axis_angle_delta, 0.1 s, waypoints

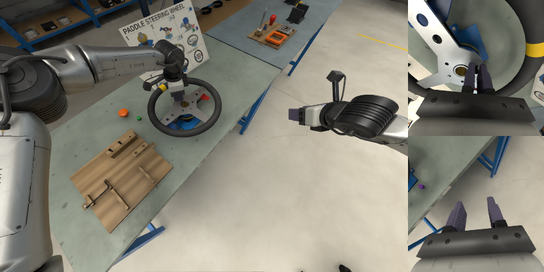R 507 -330 183, 63 13 -76, 20 -98 0, 44. L 636 109 126, 0 0 -100, 96 26 0, 9. Base. Head 0 63. Camera 223 0 564, 45 0 -89, 0 -100 0

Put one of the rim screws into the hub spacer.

right rotation: -0.09 -0.01 -1.00 0.5
left position: 0.0 0.0 -0.3; rotation: -0.21 -0.73 -0.65 0.2; gripper: 0.0
base: 0.0 0.0 0.0
